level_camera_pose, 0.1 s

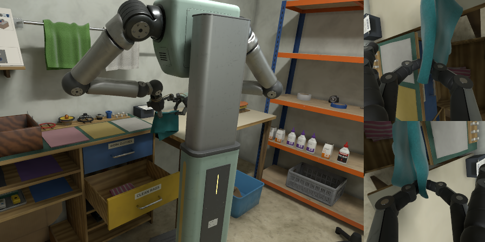R -11 363 1383, -58 75 33, -40 -61 69, 0, tips 0 -11 144, 23 88 140, 0 7 145, -23 88 141. L -111 365 1321, 3 74 67, 41 60 -69, 1, tips 0 10 144, 23 -77 145, 0 -8 146, -23 -87 141. Base. Camera 1286, 2 29 96, 100 -6 0
R497591596442575533460439569000t500500500i500500500m500500500r500500500 L472591580503574567541560431001t500500500i500500500m500500500r500500500 B500500500

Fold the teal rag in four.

Rt500504499m500494497r500501500 L472591580503574567541560431000t500495498m500508496r500499499 B491553542
